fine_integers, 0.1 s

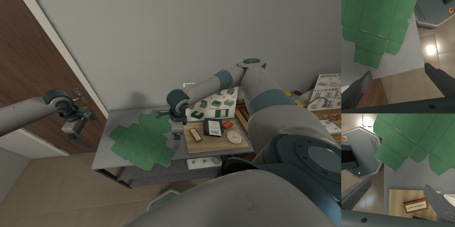R 393 -201 190, 0 1 -100, 90 -44 0, 128. L 587 199 193, 0 0 -100, -90 44 0, 128. Base. Head -26 49. Camera 124 -42 742, 59 -28 -76, -44 -90 0
39349,-20116,19021,-26580,-16614,-67,12800,58704,19913,19312,-16674,26616,41,12800,0,0,0,-4524,8583

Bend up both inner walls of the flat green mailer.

39483,-19677,19081,-26609,-16640,-20,12800,58808,20359,19143,-16705,26641,11,12800,1181,4411,-868,-4521,8583
